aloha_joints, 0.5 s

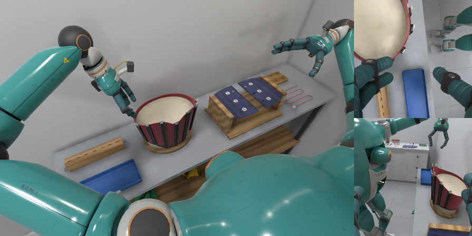R joints 46 61 12 72 143 -115 25, 400 -346 413, -22 96 -16, 97 24 10, 126, tips 0 -75 146, 12 74 147, -12 74 147. L joints 100 80 -64 103 -57 90 -130, 427 212 363, -6 -32 -94, -100 2 6, 52, tips 0 35 145, 12 -34 147, -12 -34 146. Torso joints 469. Base. Camera -42 191 804, 64 -17 -75, -31 -95 -4
[1.754, 1.397, -1.119, 1.792, -0.995, 1.578, -2.273, 0.41, 0.000, 0.035, 0.145, 0.012, -0.034, 0.147, -0.012, -0.034, 0.146, 0.799, 1.069, 0.212, 1.262, 2.503, -2.008, 0.445, 1.00, 0.000, -0.075, 0.146, 0.012, 0.074, 0.147, -0.012, 0.074, 0.147, 0.469, 0.000, 0.000, 0.000]

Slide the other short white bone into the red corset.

done
